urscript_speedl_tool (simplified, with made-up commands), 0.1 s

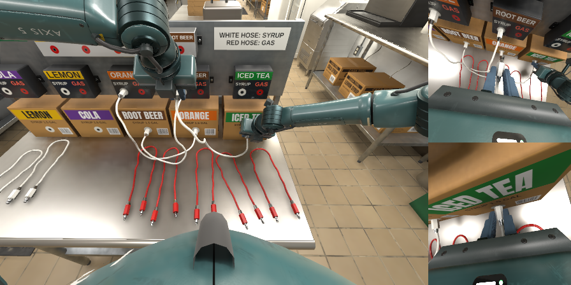R 130 468 502, -16 81 56, 98 20 -1, 16. L -92 227 389, 0 82 57, 100 1 0, 16. Base. Head 0 46. Camera 520, 0 71 70, 100 0 0

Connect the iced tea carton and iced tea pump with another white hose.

right: speedl(in_tool([0.000, -0.005, 0.000, -0.43, -0.01, -0.34]), a=5)
right: rq_move(255)
left: speedl(in_tool([0.000, 0.000, 0.000, 0.00, 0.00, 0.00]), a=5)
left: rq_move(255)
set_base([0.000, 0.000, 0.00])
set_head([0.00, 0.00])
